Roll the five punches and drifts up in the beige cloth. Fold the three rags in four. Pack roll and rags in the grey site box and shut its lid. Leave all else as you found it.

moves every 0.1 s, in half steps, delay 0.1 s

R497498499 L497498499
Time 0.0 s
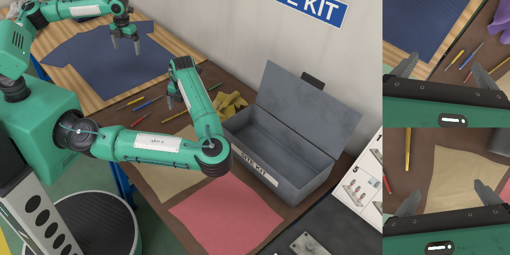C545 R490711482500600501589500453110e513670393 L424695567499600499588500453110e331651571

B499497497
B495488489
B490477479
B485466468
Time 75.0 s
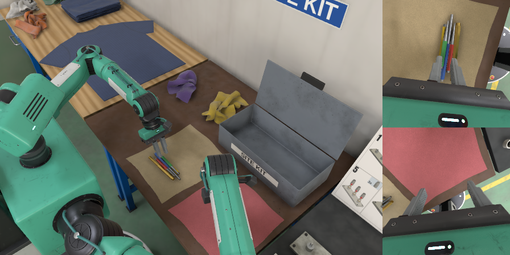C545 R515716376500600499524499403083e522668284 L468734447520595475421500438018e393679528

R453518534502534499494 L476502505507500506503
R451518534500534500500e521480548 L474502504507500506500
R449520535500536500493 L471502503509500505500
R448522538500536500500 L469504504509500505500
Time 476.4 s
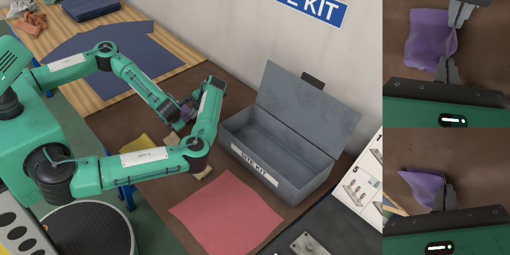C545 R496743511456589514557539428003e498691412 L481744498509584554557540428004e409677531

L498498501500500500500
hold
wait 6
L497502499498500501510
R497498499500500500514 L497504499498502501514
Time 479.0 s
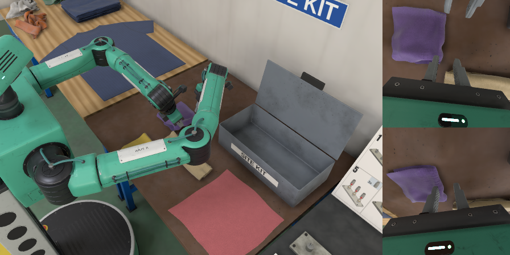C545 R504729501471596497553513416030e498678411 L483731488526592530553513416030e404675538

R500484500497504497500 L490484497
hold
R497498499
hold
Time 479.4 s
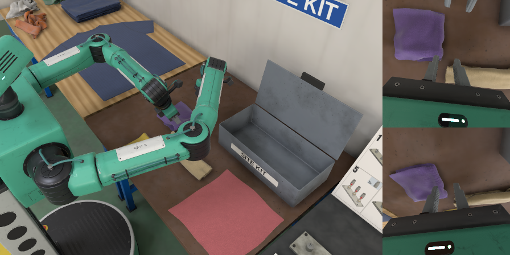C545 R505726501473596494550509414030e498676413 L481727487529592527551509414030e402674541

hold
hold
hold
L496500501
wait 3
R496494495499504498500 L494496500498504501500
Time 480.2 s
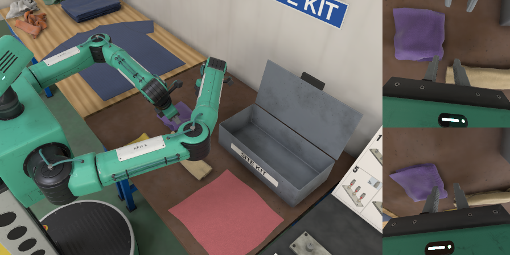C545 R505726501473596495550509414030e498676413 L481727487529592527551509414030e402674541

R496492489497508499503 L490494502499506503503
R493488481497514497500 L482492503500510506500
R490486474496518495504 L476488505501516508503
R489482466493524494500 L472486507502522510500
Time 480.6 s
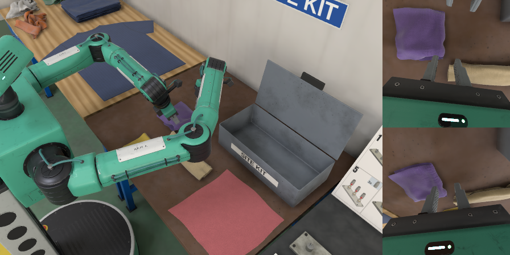C545 R504724499474597495544507411033e499675410 L479726487528593525546510412033e400673543

R486482460493530494503 L468486506501526513500
R485480456493532494500 L464484508501528513500
R484478455493534492500 L462484508501530513505
R482480455493536492500e506478455 L462486508499530513500
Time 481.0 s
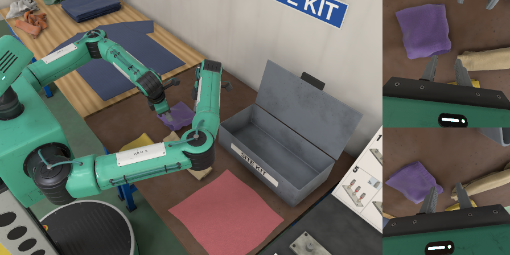C545 R501720489478598496521500402038e502671397 L471723489524595520524514404041e395671548

R482482453493536492504 L462488508499532513500e478492520
R482484453495534493500 L462488508501532513500e476488520
R481488458495532493500 L464492508500530511500
R481494462495530493500 L469496508500528511500
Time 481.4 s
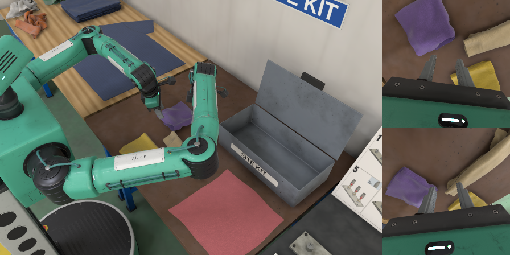C545 R498717480483598497497496400042e502667388 L464721491519597515502515401041e391669552

R480496465496530495500 L471498507500528511500
R479498463496530495500 L471498507500530511500
R476500462497530493500 L470500505498530512500
R474504461497532493500 L469502508498532512500
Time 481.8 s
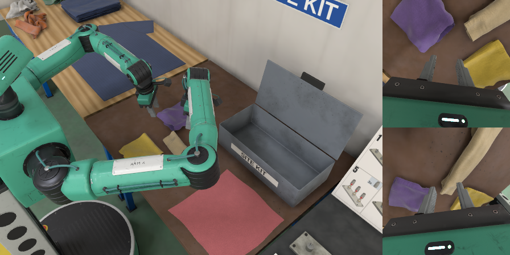C545 R494717471486599497473494404042e503666380 L458720493514598511478514403041e387670555

R474504461497532493500 L469502508498534512500
R474504461497532493500 L469502508497534510500
R471506460498532494500 L469502508497534510500
R471508460500532494500 L469504508497534510500
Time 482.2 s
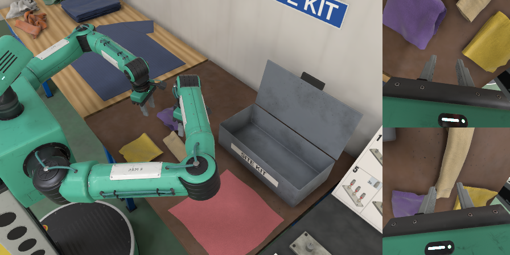C545 R488718462492600498447494415042e502666369 L451721495508600505450508414041e382672559

R473506463499530492500 L472504507497532508500
R474506467500526494500 L474502506498530505500
R477506470500524496500 L475502508498526505500
R482504475500520496500e495494483 L479502506498522505500
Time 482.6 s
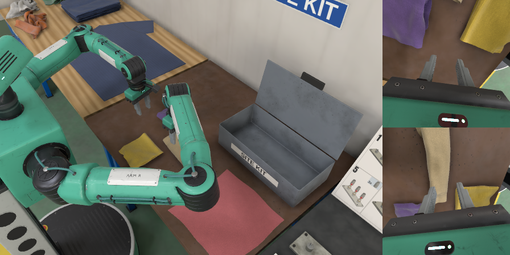C545 R483720454497600499431497428042e501666363 L446722496503600502432504427041e379674561

R484502481499516496500 L484502504498518505500e491500506
R486502486499512498500 L488500503497512503500
R492502490499508498500 L490500502499508503500
R496500495
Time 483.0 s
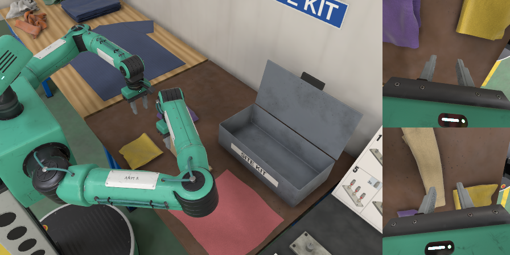C545 R480721450499600500422499437042e500664359 L443723497500600500422500437041e377674563

hold
hold
B500498500
B500491500
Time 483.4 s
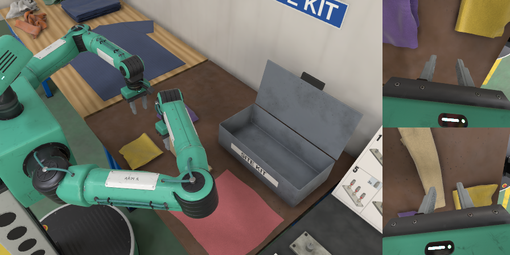C545 R480721449500600499421499438042e500665359 L442723497499600500421499438041e376674563

B500482500
B500473500
L502498495 B500464500
B500456501
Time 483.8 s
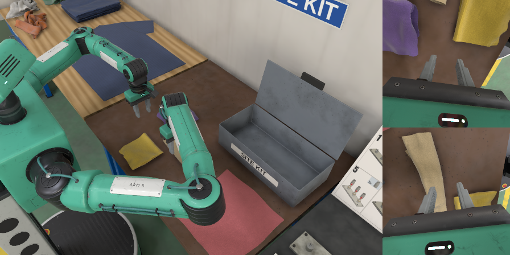C545 R485721443500600499421499438042e505665353 L448723490499600500421499438041e381674557

B499449501
B499444500
B500439500
B500436500
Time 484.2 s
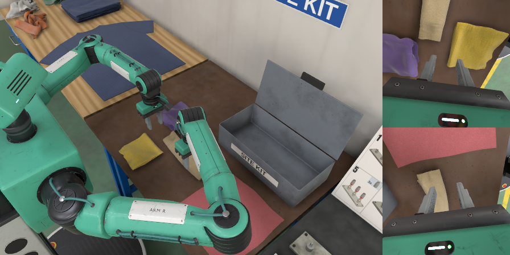C545 R500721424500600499421499438042e518665336 L462723472499600500421499438041e394674540

B499433500
B499433500
B500432500
B500435501
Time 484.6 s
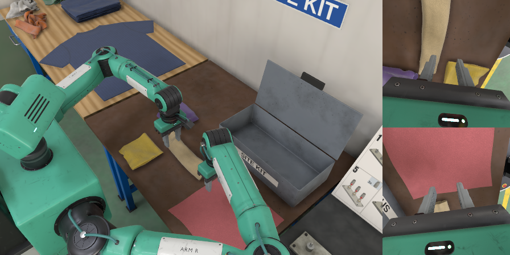C545 R521721398500600499421499438042e541665307 L483723445499600500421499438041e418674511

B500439501
B499444500
B499449500
B500455500
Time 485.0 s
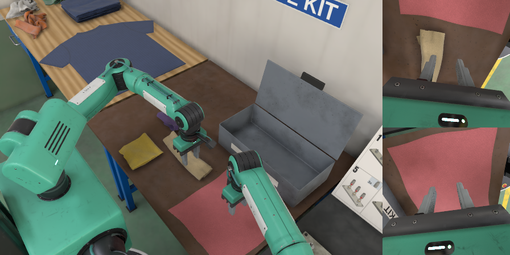C545 R535722380500600499421499438042e554665292 L497723428499600500422499438041e430674496

B500464500
R497498503500500500500 B500472500
B500480500
B500490500
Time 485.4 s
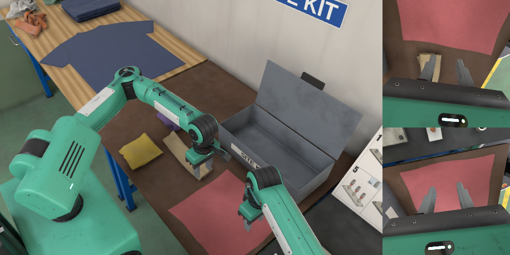C545 R545721368499600500421499438042e565665279 L507723416499600500422499438041e440674483

hold
hold
R498508501 L496508500
R500520496 L498520494500500500503
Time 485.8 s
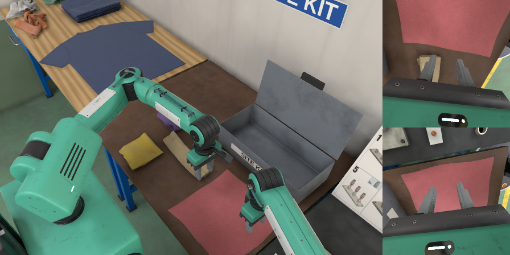C545 R545721368500600499421499438042e566664277 L507723415499600500422499438041e442674481

R500536496 L500536494
R499548498 L498548494
R500558500 L494558496
R499560498 L493560494
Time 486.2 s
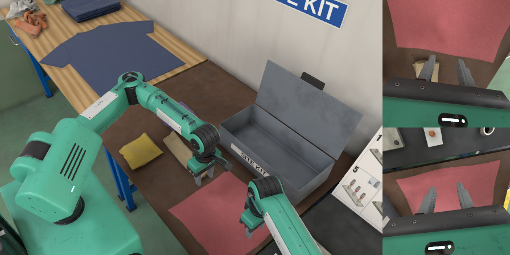C545 R546731367499600499421499438042e567668277 L507732414499600500422499438044e442679480

R499558498 L495558493499500498500
R499552498501500497503e503518503 L496552495
R497538499e502512506 L497540497
R497524499e501508504 L495524498
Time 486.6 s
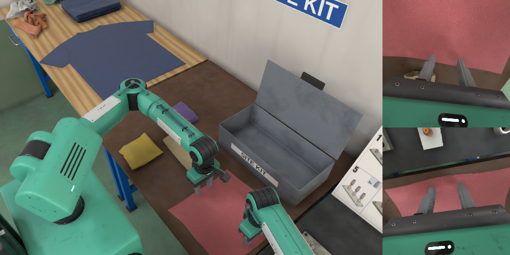C545 R546744367500600500421500438045e567674278 L507746413500600500422500438044e442687480

L497510497
R498500501 L497502499
hold
R497498499
hold
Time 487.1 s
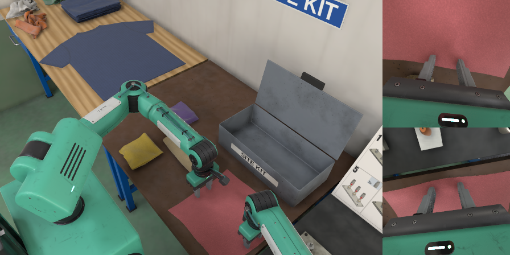C545 R546746367500600500421500438045e567675278 L506747413500600500422500438044e442688480

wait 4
R499498498 L500498500
hold
hold
R498498501 L497498499
hold
hold
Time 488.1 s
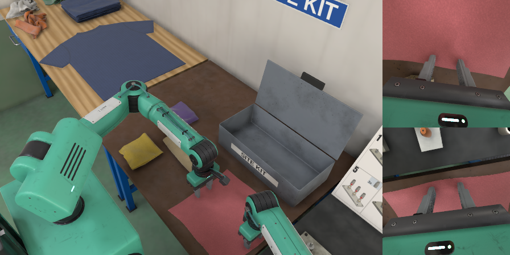C545 R546746366500600500421500438045e567675277 L507747412500600500422500438044e442688480

R498500501 L498502501
R498504501 L498504501
R497506499 L498504501
R497504499 L497504499
R497506499500502500497 L497506499
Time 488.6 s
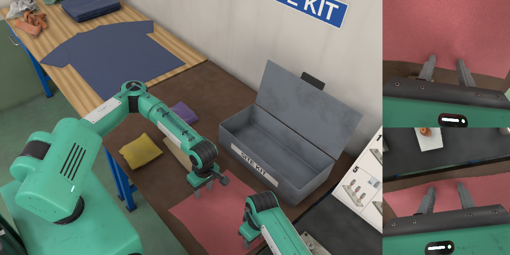C545 R546747367501600500421500438045e567675277 L507748412500600500421500438044e442689480

R497506499498502501496
L498506501
R497506499500500500503
hold
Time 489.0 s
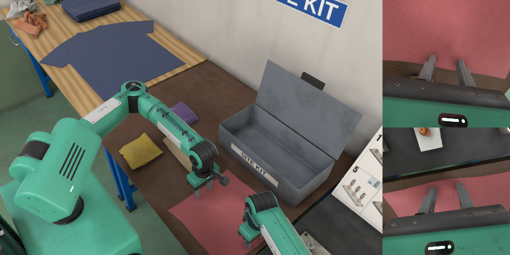C545 R546747367501600500421500439041e567675278 L507748412500600500421500438044e442689480

R497504499499500503495 L498506501502502499495
L498504501
hold
R497506499500500500500
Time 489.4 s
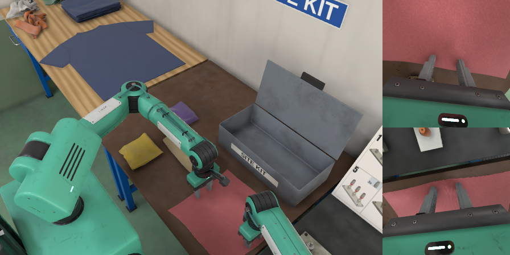C545 R546747367500600500421500439038e567675278 L507748412500600500421500439044e443689480

hold
hold
R497504499498500501497 L498504501500498500497
L498506501500498500497
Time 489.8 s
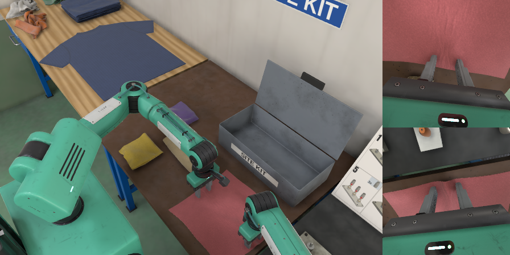C545 R546747367501600500421501439038e567675277 L507748412500600500421500439039e443689480

hold
R497506499 L498504501
R497506499500500500495 L498504501501500497495
hold
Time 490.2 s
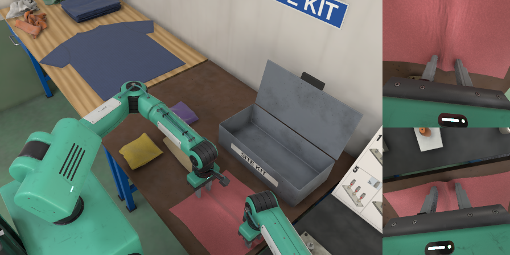C545 R546747367501600500421501439036e567675278 L507748412500600500421500438036e443689480

L498504501500500500500
hold
R497504499499500503497 L498506501500500500496
hold
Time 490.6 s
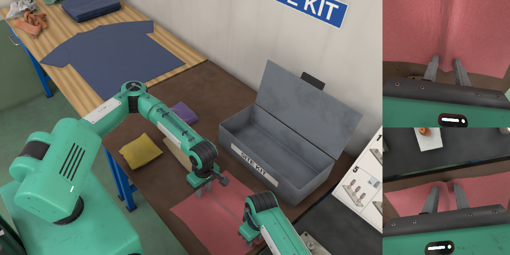C545 R546747367501600500421501439031e567675278 L507748412500600500421500438031e442689480

R497506499500500500495 L498504501500500500496
hold
R497506499498500501496 L498504501502500499496
hold
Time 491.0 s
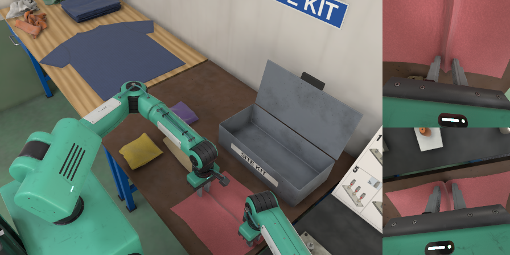C545 R546747367501600500421501438023e567675278 L507748412500600500421499438024e442689480

R497504499500500500496 L498506501500500500496
hold
R497506499500500500496 L498506501499500498495
L498504501
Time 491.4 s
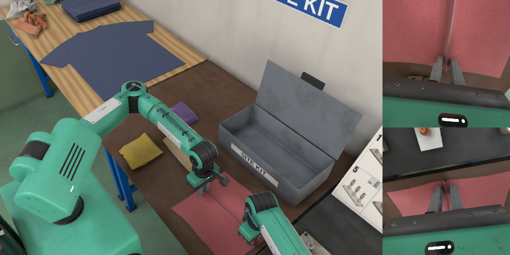C545 R546747367501600500421501438012e567675278 L507748412500600500421500438012e442689480

R497506499498500501494 L498504501500500500494
R497506499499500503494 L498506501500500500494
R499504498
R499504498500500500500
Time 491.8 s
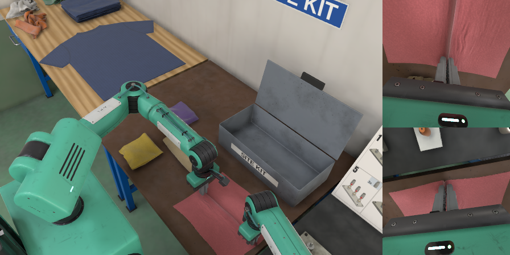C545 R546747367500600500421500438004e567675278 L507748412500600500421500439003e442689480

L498504501
R497506499
hold
hold
L498506501
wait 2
L498504501
hold
R500504500
L498506501
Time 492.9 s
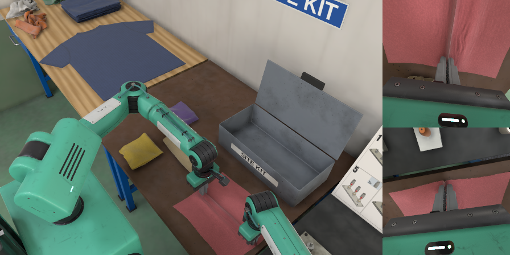C545 R546747367500600500421500438004e567675278 L507748412500600500421500439003e442689480

hold
R497506499 L498504501
hold
hold
L498506501
R497504499
hold
L498504501
R497506499
hold
hold
L498506501
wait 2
R497504499 L498504501
hold
R497506499
hold
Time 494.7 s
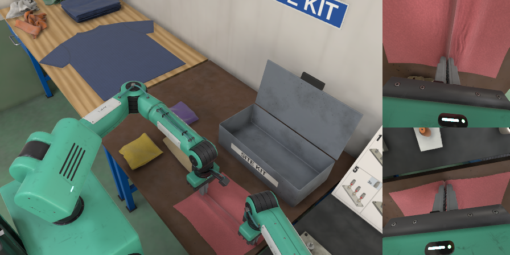C545 R546747367500600500421500438003e567675278 L507748412500600500421500439003e442689480

L498506501
hold
hold
R497504499 L498504501
hold
R497506499
hold
L498506501
hold
hold
L498504501
R497504499
hold
R497506499 L498506501
hold
L498504501
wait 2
R497504499 L498506501
hold
R497506499500500500495
L498504501
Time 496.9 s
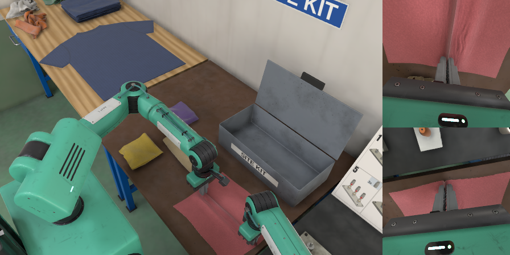C545 R546747367500600500421500438003e567675278 L507748412500600500421500439003e442689480

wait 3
R499498498 L497498499
R497490499 L497490499
R497474499 L497474499
R497460499 L497458497
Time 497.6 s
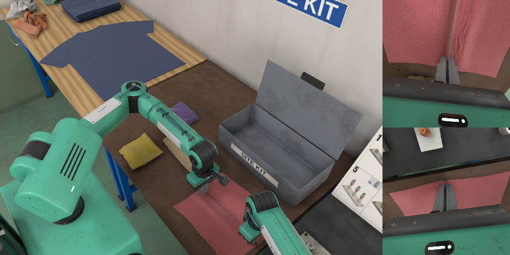C545 R546745366500600500421500438002e567675277 L507747412500600500421500438003e442688480

R496450500 L495450498
R496446500 L495446498503500501500
R497444497 L497444497
R497444497 L497444497
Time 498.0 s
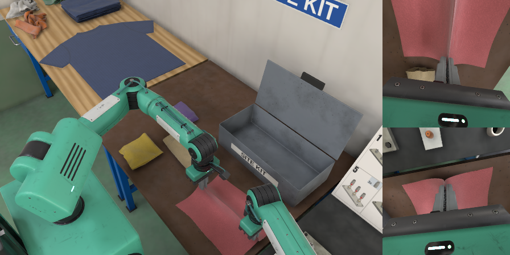C545 R546734366500600500421500438002e567670276 L506736412500600501421500438003e443682480

R495446498 L494448496
R492450497e496474501 L492450497
R489448494 L489448494
R484446491 L485446489e501468497
